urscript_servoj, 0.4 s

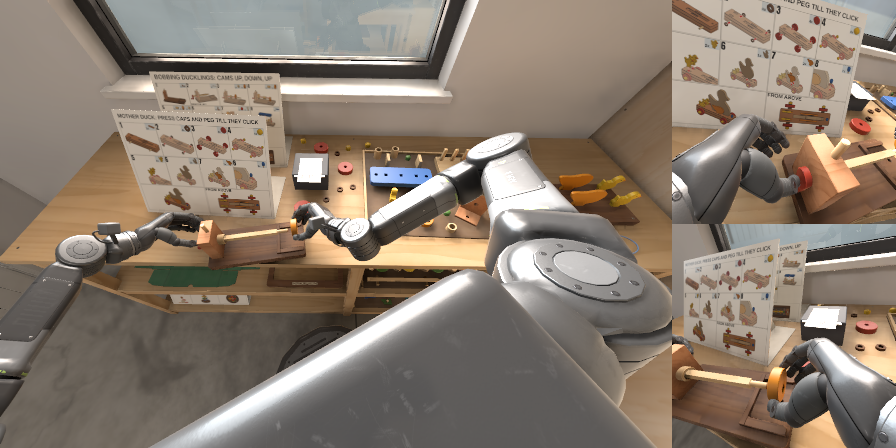R joints 67 51 -112 127 -16 -61 154, 412 -94 76, 34 64 -69, 92 -37 10, 43, tips 16 18 124, 20 77 126, 4 75 125, -12 71 121, -27 72 109. L joints 43 44 -52 77 107 -44 -1, 523 153 63, -23 -70 -67, -95 31 0, 41, tips 15 -19 124, 21 -75 125, 4 -75 125, -12 -75 122, -27 -77 110. Torso joints 324. Base. Head -27 55. Camera 65 -32 603, 49 -26 -83, -46 -89 1
servoj([1.1736, 0.8957, -1.9556, 2.2224, -0.2788, -1.0616, 2.6794]) # right
rq_move(141) # right
set_thumb([0.016, 0.018, 0.124]) # right
set_index([0.020, 0.077, 0.126]) # right
set_middle([0.004, 0.075, 0.125]) # right
set_ring([-0.012, 0.071, 0.121]) # right
set_little([-0.027, 0.072, 0.109]) # right
servoj([0.7467, 0.7607, -0.8998, 1.3514, 1.8594, -0.7743, -0.0206]) # left
rq_move(147) # left
set_thumb([0.015, -0.019, 0.124]) # left
set_index([0.021, -0.075, 0.125]) # left
set_middle([0.004, -0.075, 0.125]) # left
set_ring([-0.012, -0.075, 0.122]) # left
set_little([-0.027, -0.077, 0.110]) # left
set_torso([0.324])
set_base([0.000, 0.000, 0.0000])
set_head([-0.4751, 0.9678])

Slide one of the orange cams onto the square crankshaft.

servoj([1.1734, 0.8962, -1.9559, 2.2222, -0.2780, -1.0624, 2.6788]) # right
rq_move(186) # right
set_thumb([0.017, 0.031, 0.123]) # right
set_index([0.020, 0.069, 0.125]) # right
set_middle([0.004, 0.073, 0.125]) # right
set_ring([-0.012, 0.070, 0.121]) # right
servoj([0.7463, 0.7610, -0.9001, 1.3527, 1.8585, -0.7727, -0.0189]) # left
rq_move(146) # left
set_thumb([0.016, -0.019, 0.124]) # left
set_index([0.022, -0.074, 0.125]) # left
set_ring([-0.012, -0.076, 0.122]) # left
set_base([0.000, 0.000, -0.0004])
set_head([-0.4762, 0.9672])
